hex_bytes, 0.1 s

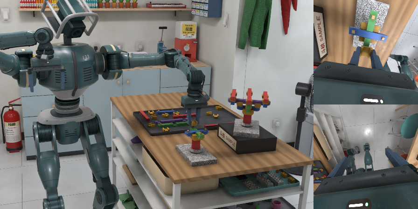R -435 408 1546, 0 100 0, -90 0 -44, 110. L 178 597 1702, 0 100 0, -95 0 -30, 30. Base. Camera 1551, 1 29 96, 100 -2 0

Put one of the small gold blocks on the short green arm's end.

8008008008008008000007F77FD81A7F38077E4C64800800800
